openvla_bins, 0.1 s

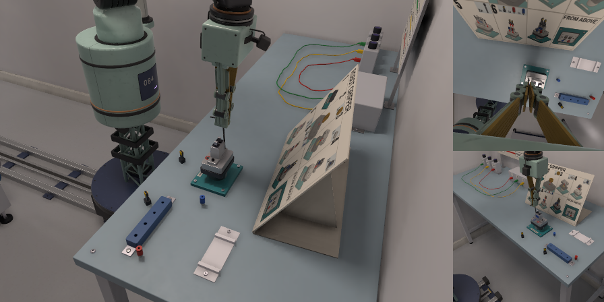R -9 -83 848, -8 78 63, -35 57 -75, 3. Camera 629, 2 -79 -61

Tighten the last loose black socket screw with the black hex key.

128 128 128 128 141 138 0
